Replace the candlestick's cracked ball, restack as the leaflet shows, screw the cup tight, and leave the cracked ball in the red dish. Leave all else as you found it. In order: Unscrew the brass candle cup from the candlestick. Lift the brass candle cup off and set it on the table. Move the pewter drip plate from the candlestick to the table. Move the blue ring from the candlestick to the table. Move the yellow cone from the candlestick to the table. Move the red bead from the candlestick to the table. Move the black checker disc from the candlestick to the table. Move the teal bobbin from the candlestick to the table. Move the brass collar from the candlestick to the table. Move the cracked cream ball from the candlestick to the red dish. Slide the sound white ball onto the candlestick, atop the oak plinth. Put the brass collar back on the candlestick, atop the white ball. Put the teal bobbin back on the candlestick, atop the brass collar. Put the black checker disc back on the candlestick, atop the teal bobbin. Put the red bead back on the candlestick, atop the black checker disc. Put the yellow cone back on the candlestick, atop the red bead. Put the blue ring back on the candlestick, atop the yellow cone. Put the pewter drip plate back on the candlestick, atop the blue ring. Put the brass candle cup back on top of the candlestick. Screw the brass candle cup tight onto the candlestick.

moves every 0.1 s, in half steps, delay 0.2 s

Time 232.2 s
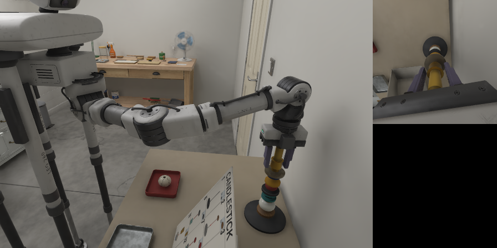C527 R567601384500600500600500504046e480565378

R500500500500382500500
R500500500500382500500e503496501
R500500500500382500500
R500498500500380500500
R500500500500380500500e503496501
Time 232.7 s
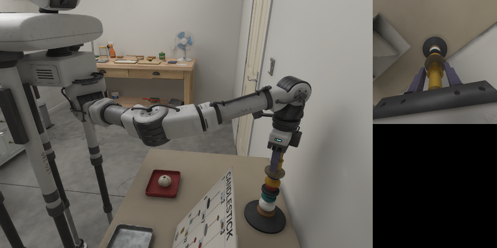C527 R567602384501600501548499588046e480564378

R500502500498382501500
R500500500498382501500
R500500500500380500500e500498500
R500500500500380500500
R499500498500382500500
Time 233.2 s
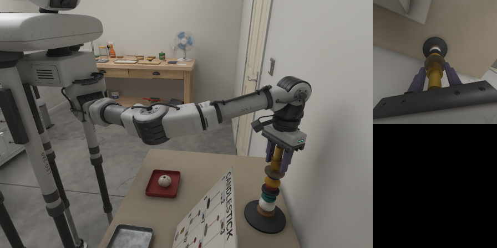C527 R567601384500600500448500586046e480564378

R500500500500382500500e502496499
R500500500501382502500
R500500500500382500500
R500502500500406500500
R500500500500450500500
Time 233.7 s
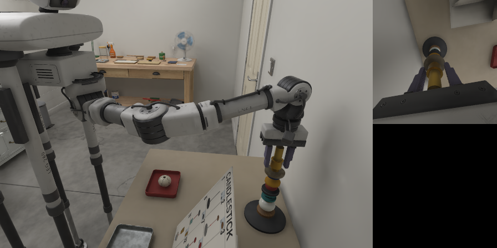C527 R567601384500600501400500499046e480563378

hold
hold
R500500500500500500460
R502500499500500500460
R500500500500500500460
hold
